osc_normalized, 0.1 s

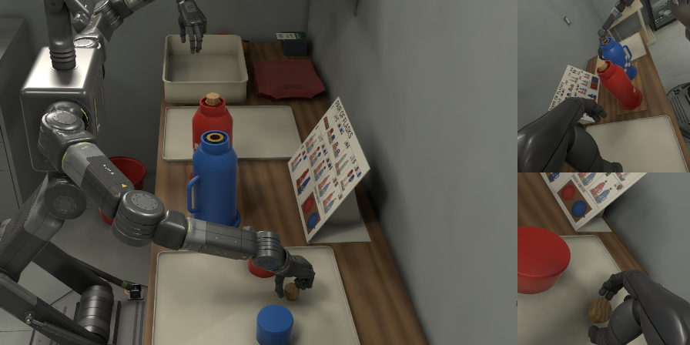R 580 -411 40, 0 0 -100, 87 50 0, 51, tips 15 14 124, 24 80 125, 6 80 125, -10 40 66, -22 39 60. L 326 405 370, 0 0 -100, -43 90 0, 76, tips 15 -1 124, 24 -92 125, 7 -93 125, -10 -40 65, -21 -39 60. Base. Camera 341 -1526 1181, 10 82 -57, 99 -10 4

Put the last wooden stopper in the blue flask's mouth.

[0.000, 0.000, 0.000, 0.000, 0.000, 0.000, 0.41, 0.000, 0.000, 0.000, 0.000, -0.013, 0.000, 0.000, -0.012, 0.000, 0.000, 0.000, 0.000, 0.000, 0.000, 0.000, 0.000, 0.000, 0.000, 0.000, 0.000, 0.000, -0.59, 0.000, 0.000, 0.000, 0.000, 0.000, 0.000, 0.000, 0.000, 0.000, 0.000, 0.000, 0.000, 0.000, 0.000, 0.000, 0.000, 0.000, 0.000]
